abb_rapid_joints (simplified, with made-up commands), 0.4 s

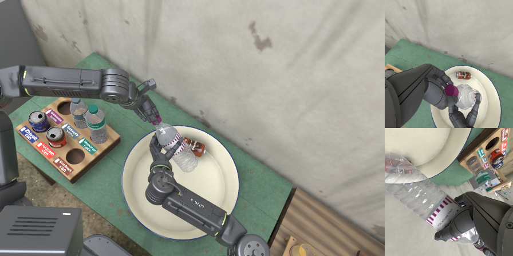R joints 89 30 -85 127 24 -67 -46, 525 28 320, 100 3 6, 1 79 -61, 58, tips 13 4 106, 17 76 107, 4 72 106, -11 73 103, -23 74 92. L joints 139 41 -114 103 114 -66 116, 511 91 402, 2 -71 -70, -67 -53 52, 23, tips 12 -20 104, 18 -56 105, 3 -57 105, -11 -51 102, -23 -53 92. Torso joints 664. Base. Camera 141 -131 1119, 49 14 -86, 54 -82 18
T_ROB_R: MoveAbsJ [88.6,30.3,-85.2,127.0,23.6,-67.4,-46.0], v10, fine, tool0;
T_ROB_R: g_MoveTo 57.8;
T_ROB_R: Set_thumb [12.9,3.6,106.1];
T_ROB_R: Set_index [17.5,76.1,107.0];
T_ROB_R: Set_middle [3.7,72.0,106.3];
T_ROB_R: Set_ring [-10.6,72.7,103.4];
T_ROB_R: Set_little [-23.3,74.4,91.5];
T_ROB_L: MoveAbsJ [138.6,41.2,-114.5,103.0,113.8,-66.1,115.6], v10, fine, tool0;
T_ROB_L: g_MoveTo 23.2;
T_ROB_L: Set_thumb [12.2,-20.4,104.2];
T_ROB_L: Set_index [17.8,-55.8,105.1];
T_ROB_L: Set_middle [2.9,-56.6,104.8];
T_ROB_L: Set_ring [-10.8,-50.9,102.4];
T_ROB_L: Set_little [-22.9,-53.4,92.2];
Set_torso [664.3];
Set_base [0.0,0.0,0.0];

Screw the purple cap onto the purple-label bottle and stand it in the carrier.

T_ROB_R: g_MoveTo 43.7;
T_ROB_R: Set_thumb [12.9,21.6,107.1];
T_ROB_R: Set_index [18.0,67.6,107.1];
T_ROB_R: Set_middle [3.8,61.6,105.0];
T_ROB_R: Set_ring [-10.4,70.3,103.4];
T_ROB_R: Set_little [-23.1,74.2,91.5];
T_ROB_L: MoveAbsJ [141.8,38.1,-116.1,105.8,109.5,-67.1,122.6], v40, fine, tool0;
T_ROB_L: g_MoveTo 7.9;
T_ROB_L: Set_thumb [13.5,-38.9,98.8];
T_ROB_L: Set_index [16.5,-44.5,101.5];
T_ROB_L: Set_middle [4.4,-48.6,101.6];
T_ROB_L: Set_ring [-10.8,-51.8,102.4];
T_ROB_L: Set_little [-22.9,-53.3,92.1];
Set_base [0.0,0.1,0.0];
